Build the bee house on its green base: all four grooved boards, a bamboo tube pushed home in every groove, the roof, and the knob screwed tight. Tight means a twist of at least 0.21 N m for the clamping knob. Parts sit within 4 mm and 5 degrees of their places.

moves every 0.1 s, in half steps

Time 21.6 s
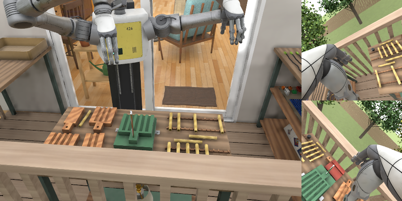C534 R459588461500600500521500402104t509490633i525612635m507613635r489613631e367553486 L577584493500600500479500598103t509510633i525388635m506387635r489387631e603584583

R498498502 L496496501
B499504496
L498496502 B498514487
R497496504 B497528473
B497542461
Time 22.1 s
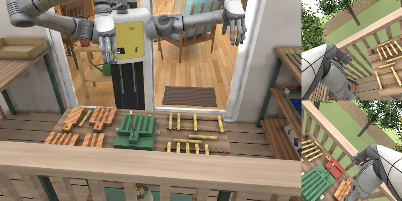C534 R458588463500600500516500401104t509490633i525612635m507613635r489613631e368553491 L577584489500600500484500599103t509510633i525388635m506387635r489387631e608584579

B497552453
B497557448
L504498502 B497558446
B497556448
B497550454
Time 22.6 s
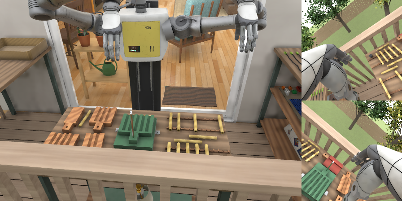C534 R462588470500600500497500400104t509490633i525612635m507613635r489613631e378552513 L584584473500600500502500600103t509510633i525388635m506387635r489387631e629584557

B497540463
B498526475
B499512488
hold
hold
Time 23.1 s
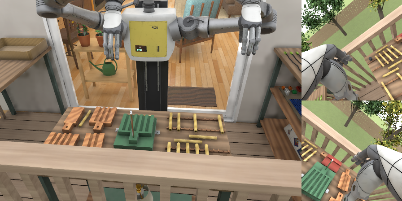C534 R462588471500600500491500400104t509490633i525612635m507613635r489613631e382553523 L584584468500600500509500600103t509510633i525388635m506387635r489387631e636584546

hold
hold
hold
hold
hold
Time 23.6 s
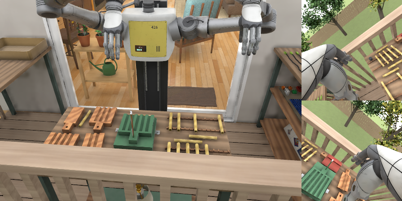C534 R463588471500600500491500400104t509490633i525612635m507613635r489613631e382552522 L585584468500600500509500600103t509510633i525388635m506387635r489387631e637584547

hold
hold
R503500506502500498500
R509504511505498493500
R514508518511496489500e494512497
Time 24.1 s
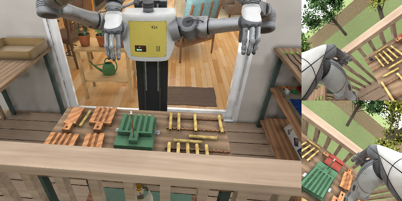C534 R464589473503600503492503400104t509490633i525612635m507613635r489613631e382553522 L585584468500600500509500600103t509510633i525388635m506387635r489387631e637584547

R517512526514496482500e490514499
R522516534519496476500e486522498
R529516543525496471500e483528496
R536512550530496464500e484528498 L498496502
R543506555535498460500e480530498
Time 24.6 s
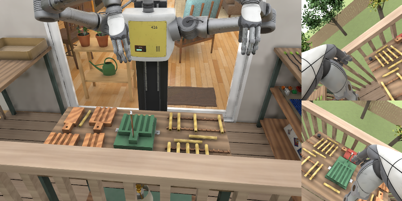C534 R473593483526594524499525403104t509490633i525612635m507613635r489613631e379557522 L585584468500600500509500600103t509510633i525388635m506387635r489387631e637584546

R546496561541500453500e478534499
R546482563546504448500e474538501
R546466563552508444500e472542503
R543450555557512441500e472544503
R537432544563516436500e468548506
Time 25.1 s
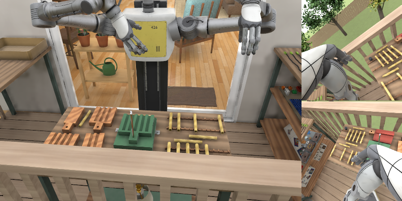C534 R487584499565554554514561422104t509490633i525612635m507613635r489613631e373565523 L585584468500600500509500600103t509510633i525388635m506387635r489387631e637584547

R527416527569522433500e467550508
R517404506575528433500e467552510
R501396478583534434500e467552512
R486396449589538433500e469552514
R472400419597542434500e471552513
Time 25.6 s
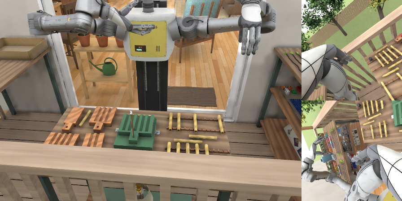C534 R490556494587472539542585468104t509490633i525612635m507613635r489613631e365575526 L585584468500600500509500600103t509510633i525388635m506387635r489387631e637583547

R459416390605546437500e475552511
R450442367616548442500e483548506
R446478353627546447500e486542504
R446520349635546450500e492542499
R447562355639544453500e496538496
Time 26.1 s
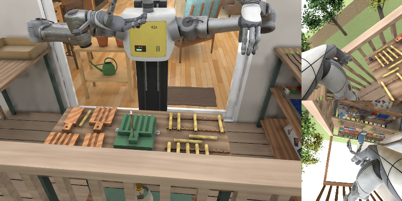C534 R476549454561440448578556527104t509490633i525612635m507613635r489613631e361584528 L585584468500600500509500600103t509510633i525388635m506387635r489387631e637584547

R442598368642544457500
R435624391639546465500
R422634419630548473500e493522505
R403634447620550480500e486516514
R389624477609548487500e482508520
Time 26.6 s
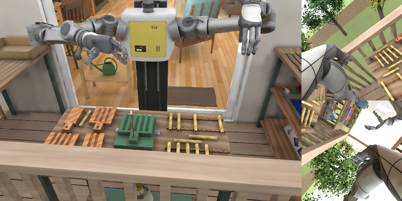C534 R455584429520522405598498520104t509490633i525612635m507613635r489613631e358589530 L585584468500600500509500600103t509510633i525388635m506387635r489387631e637584547

R376606505598546492500e475496531
R373586531588540498500e474488537
R375564553579534501500e473484542
R388544572573526501500e475484541
R403528586568518500500e477482541
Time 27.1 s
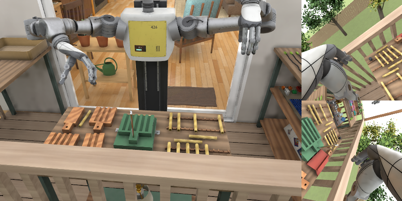C534 R424606442497580440599494486104t509490633i525612635m507613635r489613631e351586541 L585584468500600500509500600103t509510633i525388635m506387635r489387631e637583547

R419516596563510501500e480484539
R433502601556504499500e484486534
R447492599550500498500e486488532
R457486594544496497500e489488527
R466482587538494498500e491488525
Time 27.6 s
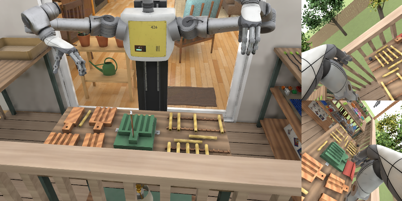C534 R409607468498598480599499484104t509490633i525612635m507613635r489613631e346581552 L584584468500600500509500600103t509510633i525388635m506387635r489387631e637584547

R473480576532494498500e494494517
R478478565526494499500
R484482554522494497500
R489484540516494498500
R493488525510496499500
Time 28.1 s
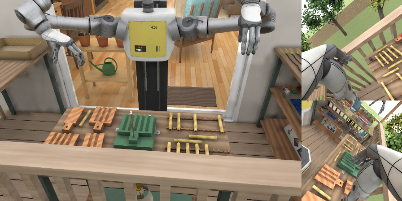C534 R405604483500600499599500489104t509490633i525612635m506613635r489613631e344579557 L584584468500600500509500600103t509510633i525388635m506387635r489387631e637584546

hold
hold
R500496502
hold
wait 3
R500494504
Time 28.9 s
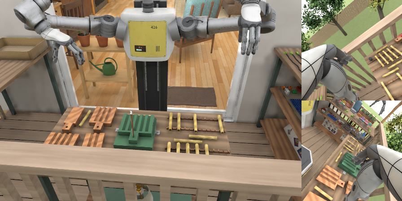C534 R405603483500600500599500490104t509490633i525612635m506613635r489613631e344579557 L584584468500600500509500600103t509510633i525388635m506387635r489387631e637584546

hold
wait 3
Lr500503500
Lr499526500
Li501500500r499558481
Lr500563454
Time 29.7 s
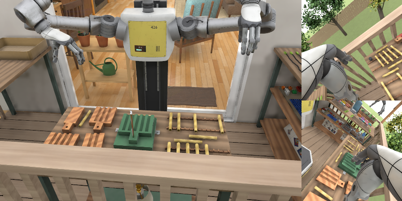C534 R405603484500600500599500490104t509490633i525612635m506613635r489613631e344579557 L584584468500600500509500600103t509510633i525388635m506387635r487417630e637584546

Lr501539446
Lr502513463
Lr501502486
Lr501501493
hold
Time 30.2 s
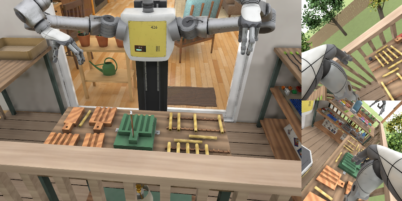C534 R405603484500600500599500490104t509490633i525612635m506613635r489613631e344579557 L584584468500600500509500600103t509510633i526388635m506387635r489457575e637584546

Rt499496498i500506497m500503498r500501500
Rt498486494i500517491m500512494r500507496
Rt497477487i500526482m500520487r500514491
Rt498476484i500523481m500525481r500523484
Rt499484487i500512488m500517484r500522482
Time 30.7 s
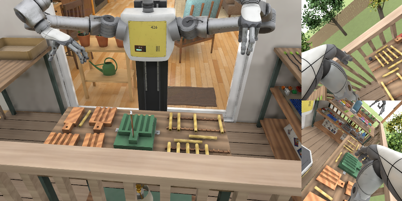C534 R405603484500600500599500490104t507471624i525636619m507632623r489627623e344579557 L584584468500600500509500600103t509510633i526388635m506387635r490457572e637584546

Ri500507493m500510490r500513488
Ri500503497m500504496r500507492
Rm500502498r500504496
R498502498t500502501i500496503m500498502r500498502 L496502502500502500500t501496501i500503501m500502500
R494522485t501507504i500492507m500494506r500493507 L480520504500512500500t501493501i500506501m500506500
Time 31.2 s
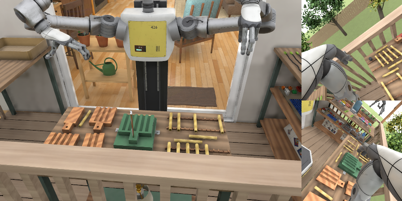C534 R405603483500600500599500490104t506462615i525642613m507642613r489642609e344579557 L584584468500600500509500600103t509509633i526388635m506388635r490457572e637584546

R490546467t501508508i500489510m500491509r500489510 L462544504500526500500t502490500i500509500m500509500
R488568449500500498500t500505505i500495505m500489510r500491509 L446568504500538500500t502490500i500510500m500510500
R483582440t500503504i500495504m500495504r500496504 L434582504500544500500t502490500i500509499m500511500
R482590436500500498500t500503503i500499501m500499500r500497502 L428588507500548500500t502490500i500510500m500511500
R482590436t499508505i500494503m500499499 L428586507500548502500t502490500i500510500m500511500
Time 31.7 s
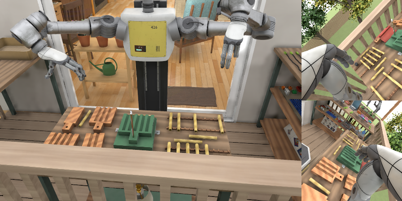C534 R401621470501600501599499490104t506470623i525631622m507631623r489631620e346588549 L570602468501600500540500591074t511494634i526404635m506403635r490457572e637594545

R484590433498500498500t500499500i500498501m500498502e522546449 L428588507500548502500t502489500i500511500m500511500
R482590434t500502501m500500501 L428588507500548502500t502490500i500511500m500511500
R482588434t499509504i500495503m500498501 L430588506500548502500t502490500i500511500m500511500
R482588436498500500500t500499500i500500501m500499501 L430586506500548502500t501491500i500511500m500511500
R482590436498500498500t499502501i500499501m500498501 L428588507500548500500t501491500i500511500m500511500
